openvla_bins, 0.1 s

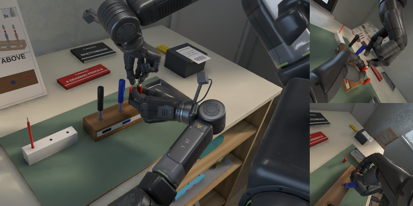R -51 -68 799, -12 79 60, 57 -44 69, 15, tips 15 33 124, 24 63 126, 6 63 126, -10 40 66, -21 39 59. L -43 -32 840, -50 -39 77, 87 -21 45, 9, tips 14 -35 125, 23 -58 125, 6 -59 125, -11 -43 56, -22 -42 51. Base. Camera 1376, 12 -79 -60

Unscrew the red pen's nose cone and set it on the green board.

128 128 128 128 128 128 35 128 128 128 128 128 128 128 127 128 128 128 128 128 128 128 128 128 128 128 128 128 0 128 128 128 128 128 128 128 128 128 128 128 128 128 128 128 128 128 128
